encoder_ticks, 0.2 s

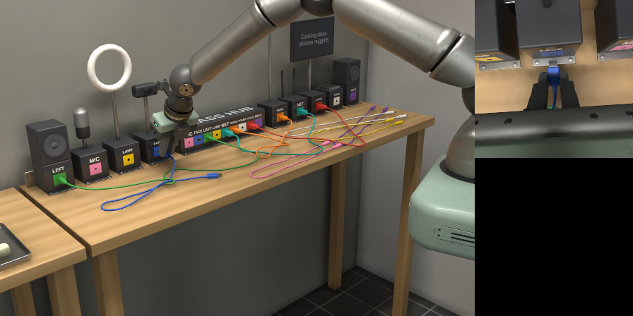R joints -7 56 8 72 -39 32 58, 771 95 42, 45 -14 -88, -31 -95 0, 15. Torso joints 501. Camera -73 1084 497, 50 -79 -35, -85 -53 -3
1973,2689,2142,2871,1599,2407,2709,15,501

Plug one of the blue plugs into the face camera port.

1974,2691,2143,2866,1600,2410,2707,0,501
